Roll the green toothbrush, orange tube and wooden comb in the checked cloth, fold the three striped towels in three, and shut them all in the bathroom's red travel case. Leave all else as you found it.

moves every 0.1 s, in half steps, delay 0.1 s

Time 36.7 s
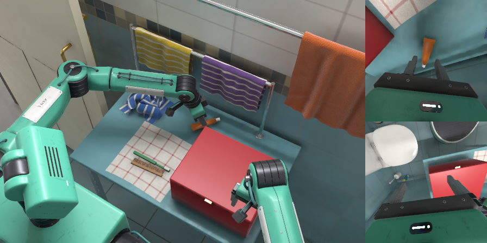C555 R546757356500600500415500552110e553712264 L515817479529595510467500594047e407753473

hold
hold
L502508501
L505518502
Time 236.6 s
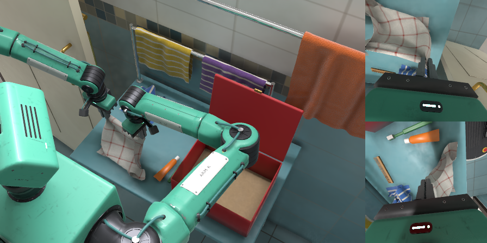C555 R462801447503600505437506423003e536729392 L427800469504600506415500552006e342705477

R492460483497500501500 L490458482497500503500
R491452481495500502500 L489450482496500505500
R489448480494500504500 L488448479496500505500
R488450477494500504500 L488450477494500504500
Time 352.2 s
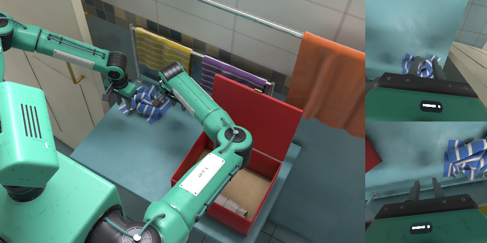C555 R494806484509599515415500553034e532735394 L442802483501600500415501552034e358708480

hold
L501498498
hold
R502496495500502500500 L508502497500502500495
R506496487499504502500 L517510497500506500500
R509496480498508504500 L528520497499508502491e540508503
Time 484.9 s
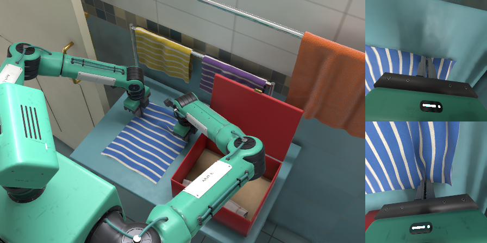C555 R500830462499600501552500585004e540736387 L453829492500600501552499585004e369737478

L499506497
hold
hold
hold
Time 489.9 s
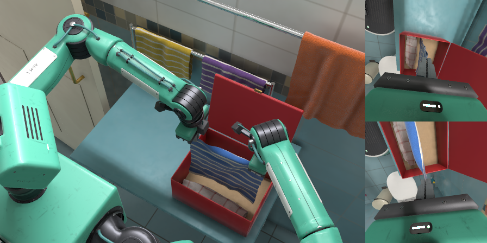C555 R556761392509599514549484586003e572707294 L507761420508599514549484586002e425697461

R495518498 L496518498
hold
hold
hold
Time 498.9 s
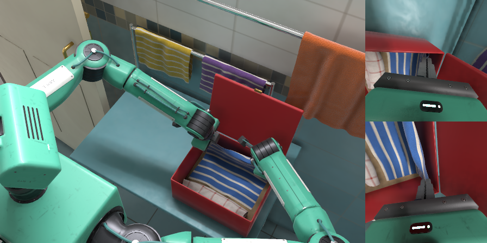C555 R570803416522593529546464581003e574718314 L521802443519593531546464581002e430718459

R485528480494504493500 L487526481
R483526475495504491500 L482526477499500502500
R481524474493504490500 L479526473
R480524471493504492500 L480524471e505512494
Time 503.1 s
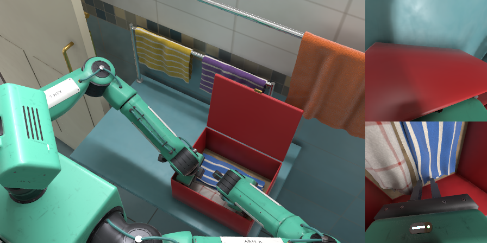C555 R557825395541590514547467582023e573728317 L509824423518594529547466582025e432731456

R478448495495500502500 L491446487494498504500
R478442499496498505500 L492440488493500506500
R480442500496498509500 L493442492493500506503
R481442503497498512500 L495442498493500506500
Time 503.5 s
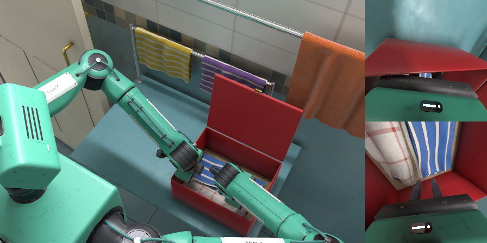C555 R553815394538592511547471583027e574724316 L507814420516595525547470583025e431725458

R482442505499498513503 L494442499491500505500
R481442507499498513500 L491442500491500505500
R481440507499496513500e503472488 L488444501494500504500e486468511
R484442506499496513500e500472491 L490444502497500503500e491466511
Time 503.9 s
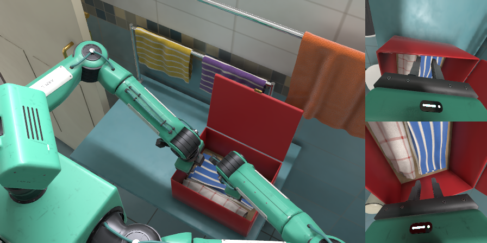C555 R549802395530595510548476584030e574719312 L506801420512597520548477585028e428719460

R486442507501498512500 L491444505497500501503
R487444505501498512500 L490442507
R489444506502498510503 L487444509500500500504
R490444508505498509500 L484444515
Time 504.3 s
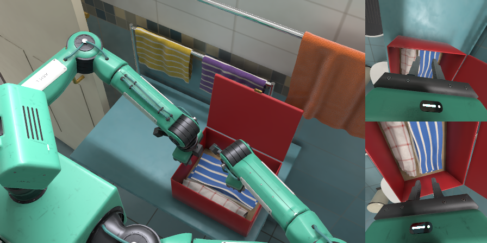C555 R547790397520597511548480585030e574714309 L505789421512598517548479585031e425712463

R490446508505498509500 L484446517e480466511
R492450507506498507500 L484450517
R495458506506498507500 L484458515
R496468505505500504500 L488468512
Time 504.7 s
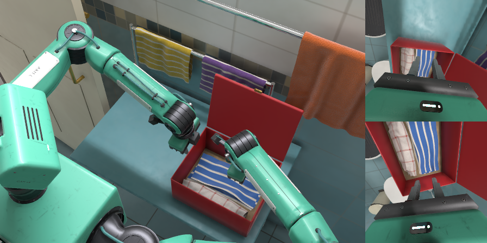C555 R545779398514598515548480585033e574711306 L502778425512598518548479585032e420704465

R497476503503500503500 L491476509
R497488501 L493488506
R497496501502500501500
hold
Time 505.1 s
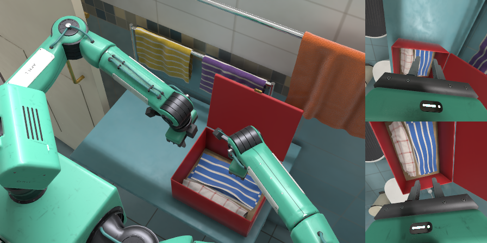C555 R545774399511598517548480585033e574710304 L500773427511598518548479585032e418702467

hold
R486486507501500498500e501488518 L484486510502500501500
R472470518 L470472524504498502500
R458456529503500497500 L454460539507498503500
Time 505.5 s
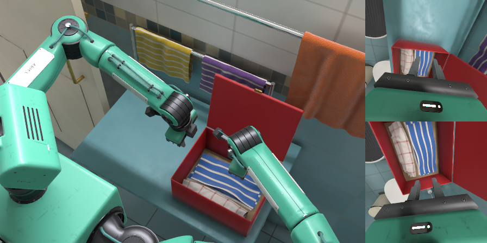C555 R544773400511598518549479585033e574709305 L499772428511598518548479585032e417701467

R450450537503500497500 L446456548508498506500
R448450542504500495500 L446452552508498506500
R451452546506500496500 L447454555509498504500e445464515
R452454548506498496500e494474567 L448456558509498504500
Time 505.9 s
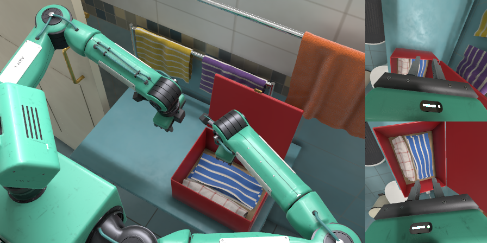C555 R535763408513597520548476584033e574705316 L489763437507597524548476584032e406694471

R454456547505498498500e488470569 L450458557509498504500
R454460549506500496500 L451462561510498502500
R455464552506500496500 L452466562512498503500
R457466557506500496500 L454466567512496503500
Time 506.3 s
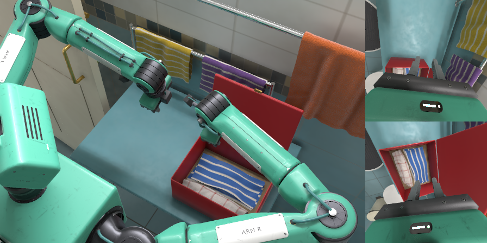C555 R525754419516596525547471583033e572699331 L478754450505595530547471583032e393687474

R459466563507500494500 L457466571512496503500
R461466566509500495500 L459468576512496503500
R462468569509500495500 L460470579514496504500e455484502
R466472570509500495500 L465472578514498502500e456484500
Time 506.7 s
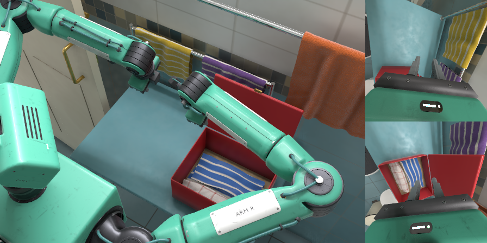C555 R516747432519594529546465582033e568695347 L469747466502592539546465582032e382684475

R468474571509500495500 L467472577513498501500e458490501
R469478574509500495500 L468478576510496502500e464498501
R471482575509500495503 L470482576510496502503e469500501
R473488575506500496500 L473486575511496500500
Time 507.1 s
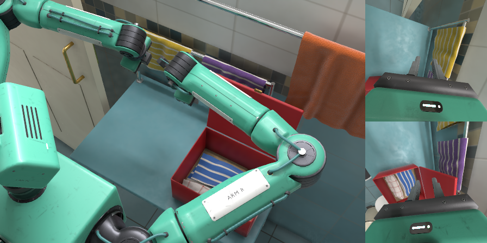C555 R509742448522591535545459579033e561691361 L462742483499589546545459579032e372681475

R474490576506500496500 L474488572511498500500
R475492581506500496500e458496558 L473490574510498502500
R477492584508500497500e454498558 L473492574510496502500
R481494586508498497500e452502557 L479492572508496501500
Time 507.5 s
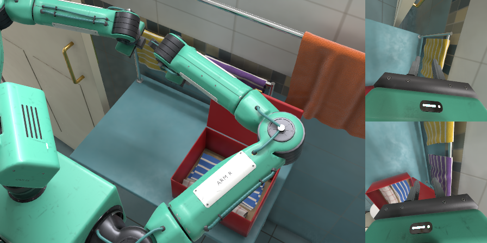C555 R504740466525589538544455578036e552690374 L456739500497585553544454577034e366682476

R486496586506498496500 L485492568508498501500
R491496584 L492494562506498501500
R493500578503500499500 L499500556
R497510569 L506510549503500499500
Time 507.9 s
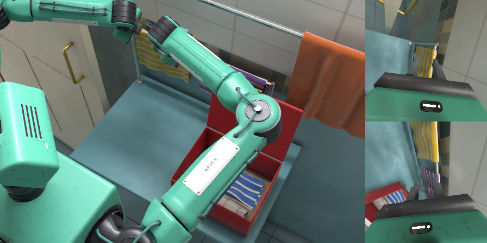C555 R500739485526587541542451576036e541690387 L453738516495582557543450576035e363684476

R500522557 L511520538
R503524541 L512522527e523512504
R504518526 L510518516
R505510509 L507506503
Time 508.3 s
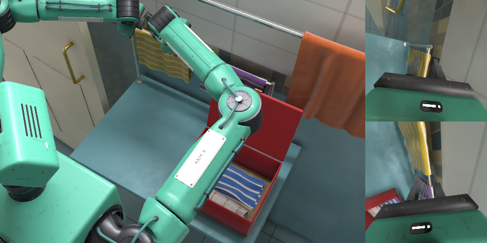C555 R500743499526587541542451576036e532694394 L454743525495582557542450575035e366686477

L501500498
hold
hold
R499498497
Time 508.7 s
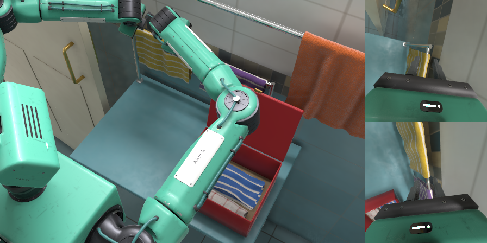C555 R500745500526587542542450576036e532695395 L455744526496582558542449575035e367687477

hold
R502498496 L502498495
R502498495 L505498494
hold
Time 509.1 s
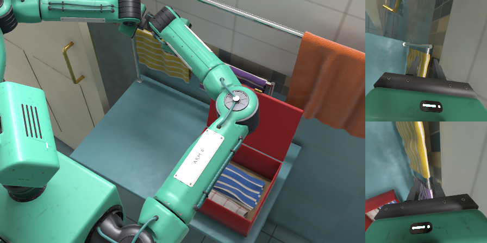C555 R500745500526587542542450576036e532695395 L455744526496582558542449575035e367687477

hold
hold
R503502499503498503500 L502504501
R507508503506496507500 L504510506
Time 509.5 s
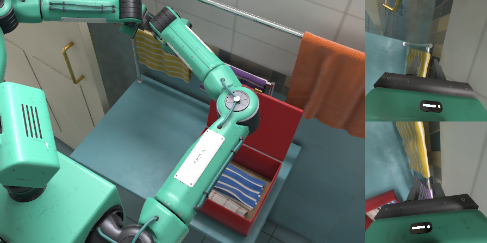C555 R500745500526587542542450576036e532695395 L456744526496582558542449575035e367687477

R512514508508496510500 L506518511
R513516510508494512500 L509522515502502501500
R510520511507494510500 L506522516
R508520510506496507500 L504522515
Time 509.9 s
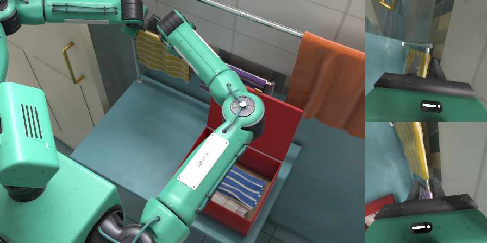C555 R502748502519586547543450575036e535699393 L457748529496581558543449575035e369689478

R508522512 L502524514
R508522512500500500497 L501524513500500500497
R506522511 L498520514
R502520510 L497518512
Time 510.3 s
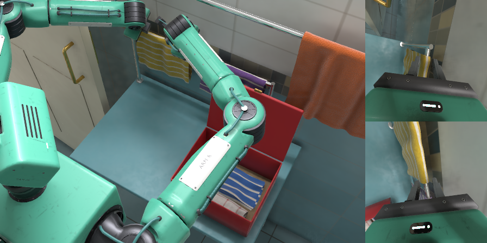C555 R504753505516586549543450575033e536703394 L457754533496581558543449575032e371693478

R502516505 L499512508
R501510503 L500508504
L500502500
hold
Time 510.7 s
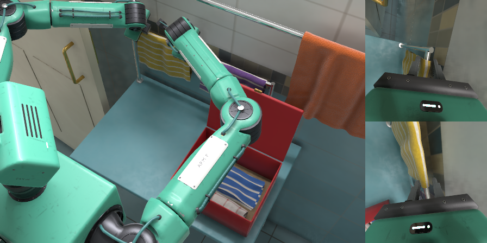C555 R505757508516586549543450575033e534706395 L457757536496581558543449575032e371695479

hold
hold
hold
hold
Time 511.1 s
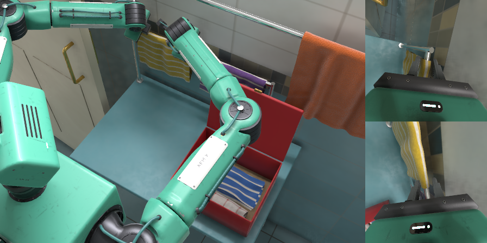C555 R505757508516586549543450575033e534706395 L457757536496581558543449575032e371695479

R502496496
hold
hold
hold
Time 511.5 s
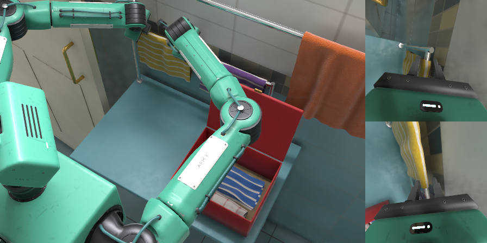C555 R505757508516586549543450575033e534706395 L457757536496581558543449575032e371695479

hold
R500498496502500501497 L499498497500500500497
hold
L502498496500500500497
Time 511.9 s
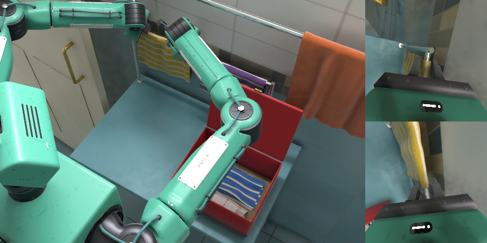C555 R505757507516586549543449575030e534706395 L457757536496581558543449575029e371695479

R501498498500500500497
hold
hold
R500498496500500500497 L499496497500500500497
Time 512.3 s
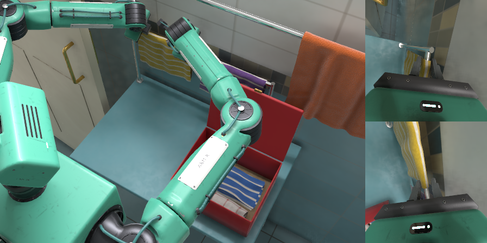C555 R505757508516586549543449575027e534706395 L457757536496581558543449575026e371695479

hold
R502498496500500500497 L499498497502500501497
hold
R501496498500500500497 L502498496500500500497
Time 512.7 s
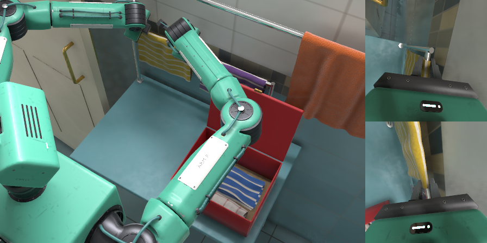C555 R505758507515586549543450575021e534706395 L457757536495581558543449574020e371695479

hold
R503496499503500499497 L501498498500500500497
R501496498
hold
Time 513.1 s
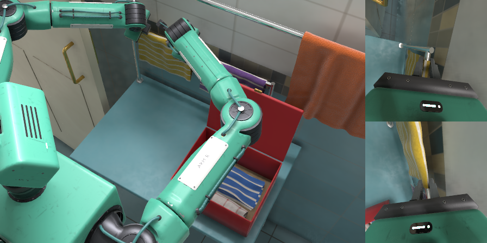C555 R505758507516586549543450575017e534706395 L457757536495581558543449575017e371695479

R501496498500500500500
hold
hold
R502496496 L500498496
hold
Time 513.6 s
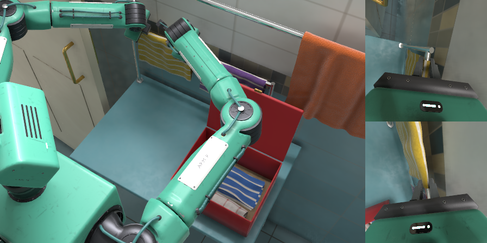C555 R504758507515586549543450575017e534706395 L457757536495581558543449575017e371695479

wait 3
R500494496 L500496496
R499492493 L501492494
R499490493500500500497 L501490492
R499488493 L501488492
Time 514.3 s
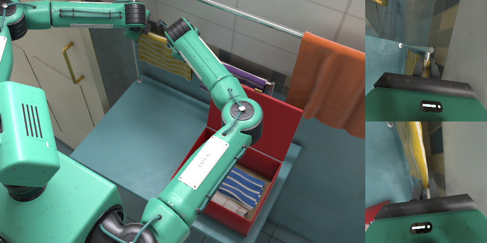C555 R504757507516586549543450575017e535706394 L457757536495581558543449575017e371695479

R499488493 L500488491
R500488491 L500488491
R499488493 L501490492
R499490493 L501492492
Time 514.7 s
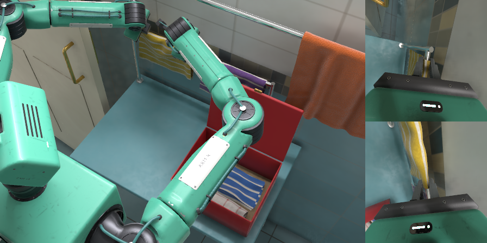C555 R504756506515586548543450575017e535705394 L457756535495581558543449575017e371694479

R499490493 L501492492
L501492492
R499490493 L501490492
L501490492
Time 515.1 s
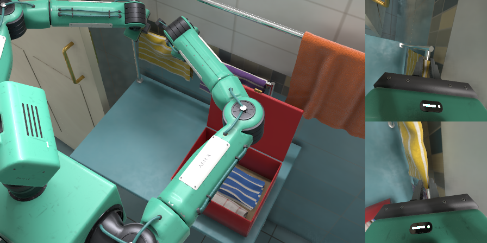C555 R504755506515586548543450575017e535704394 L457755534495581558543449575017e371694479

R501492494
R502498495500500500497 L501494494
L501494494
R500496496500500500497
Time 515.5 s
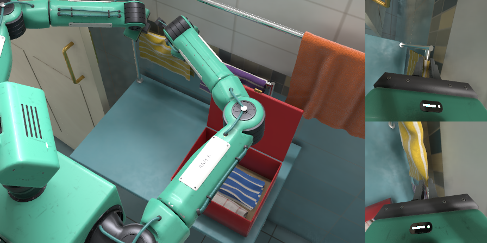C555 R504754505515586549543450575012e536704394 L457754534495581558543449574017e371694479

L501492494
R501498494500502500497 L501492494
R499494493 L501490492
R498500490500500500500 L501490492
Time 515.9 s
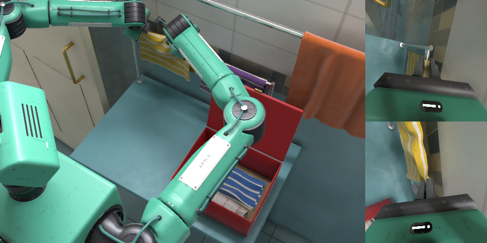C555 R504753505516586549544449574003e536703393 L457754533495581558543449575017e371693479

R500498491 L501490492
R501494492 L501492494500500500497
L500494496
L500496496500500500497
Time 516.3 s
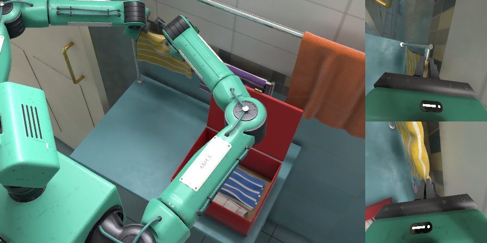C555 R504752504516586549543449575003e536703393 L457752532495581558543449575013e370693478

hold
L501498498500500500497
hold
R499498497 L499502497
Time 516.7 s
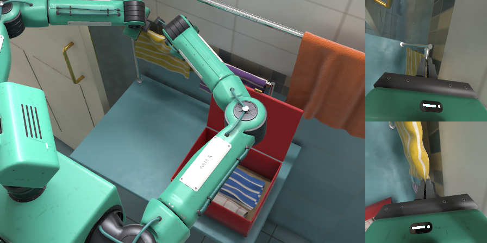C555 R504752504516586549543450575003e537702393 L457751532496581558543449575005e370692478

hold
L499502497
hold
hold
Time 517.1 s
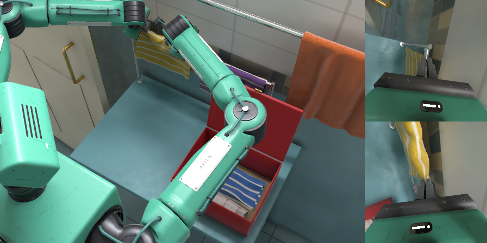C555 R504752504516586549543450575003e536702393 L457751532496581558543449574005e370692478

hold
hold
hold
hold
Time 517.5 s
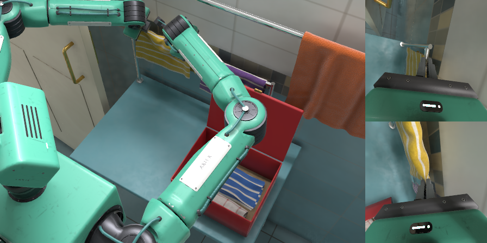C555 R503752504516586549543450575003e536702393 L457751532496581558543449574005e370692478

hold
hold
hold
hold
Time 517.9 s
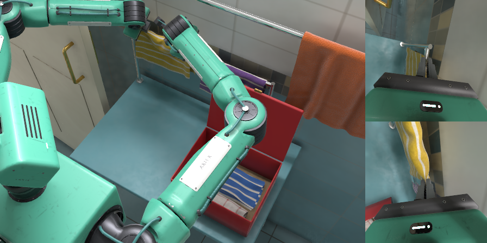C555 R504752504516586549543450575003e536702393 L457751532496581558543449574005e370692478

hold
hold
hold
hold
hold
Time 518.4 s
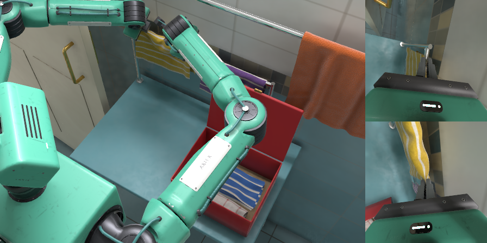C555 R504752504516586549543450575003e536702393 L457751532496581558543449574005e370692478

hold
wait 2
R500496496 L500500496
R499492493 L499498493
R499490493 L499496493
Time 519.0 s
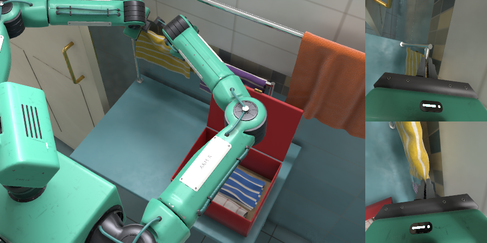C555 R503752504516586549543450575003e537702393 L457751532496581558543449574005e370692478

R499492493 L499494493
R498494495 L501494494
R500494496 L501494494500500500495
hold
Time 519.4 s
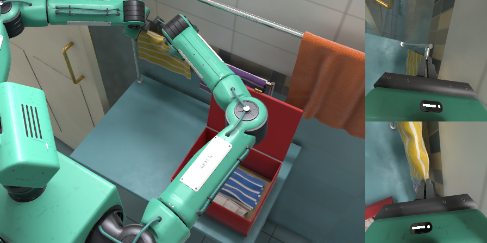C555 R503750503516586549543449575003e537702392 L457750531496581558543449575003e370692478

hold
hold
hold
hold
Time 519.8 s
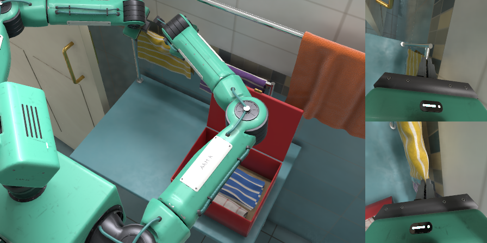C555 R503750503516586549543450575003e537701392 L457750531496581558543449575003e370692478

hold
hold
hold
hold
